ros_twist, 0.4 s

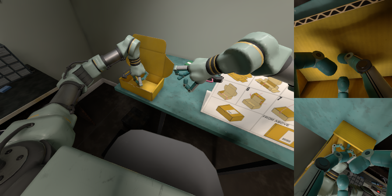R 501 -15 159, 44 54 -72, -87 44 -20, 12, tips 0 4 144, 16 10 109, -16 9 108. L 554 209 15, 0 -14 -99, 0 99 -14, 11, tips 0 -3 145, 16 -10 108, -17 -9 108. Base. Head 17 49. Camera 97 23 443, 63 19 -75, 30 -96 0

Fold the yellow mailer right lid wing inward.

right_twist: {linear: {x: -0.081, y: -0.023, z: 0.025}, angular: {x: -0.15, y: 0.37, z: -0.48}}
right_gripper: {position: 0.010}
right_thumb: {thumb_x: 0.000, thumb_y: 0.000, thumb_z: 0.000}
right_index: {index_x: 0.000, index_y: 0.000, index_z: 0.000}
right_middle: {middle_x: 0.000, middle_y: 0.000, middle_z: 0.000}
left_twist: {linear: {x: 0.000, y: 0.000, z: 0.000}, angular: {x: 0.00, y: 0.00, z: 0.00}}
left_gripper: {position: 0.021}
left_thumb: {thumb_x: 0.000, thumb_y: 0.005, thumb_z: 0.003}
left_index: {index_x: 0.000, index_y: 0.000, index_z: 0.000}
left_middle: {middle_x: 0.000, middle_y: 0.000, middle_z: 0.000}
cmd_vel: {linear: {x: 0.000, y: 0.000}, angular: {z: 0.000}}
head: {pan: 0.00, tilt: 0.00}
